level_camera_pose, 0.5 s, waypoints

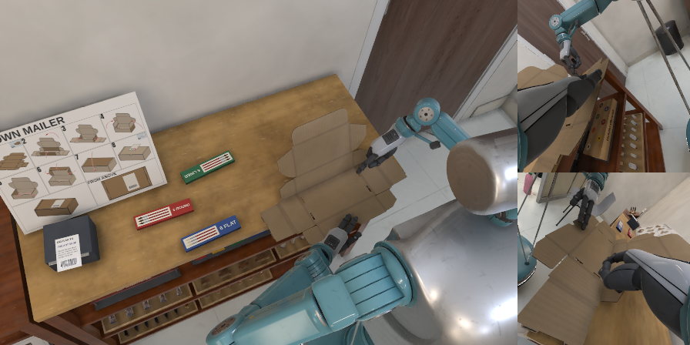R 392 1123 695, -7 100 2, -92 -6 -39, 0, tips 33 78 95, 29 109 122, 5 40 64. L 259 1183 443, 14 97 22, -54 26 -80, 24, tips 56 -104 74, 27 -143 97, 6 -143 113. Base. Camera 1964, 3 87 50, 100 -3 0
R598781424493600502408494461000t500500500i500500500m500500500 L565796361514597522446526420024t500500500i500500500m500500500 B500500500

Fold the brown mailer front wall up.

R574784414494599514408500461000m500500501 L561800350519597517427526437030t499500500m499490489
